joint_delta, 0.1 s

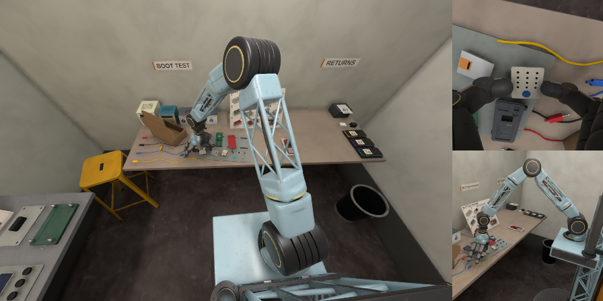R joints -12 44 19 104 -21 35 -51, 650 297 838, 0 2 -100, -6 100 2, 36, tips 0 -32 158, 30 112 167, 0 28 160, -30 112 167. Torso joints 495. Camera 15 196 1640, 61 -6 -79, -9 -100 0

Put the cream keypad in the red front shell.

R500501500499500501500485t500502499i500499501m500497500r500499501
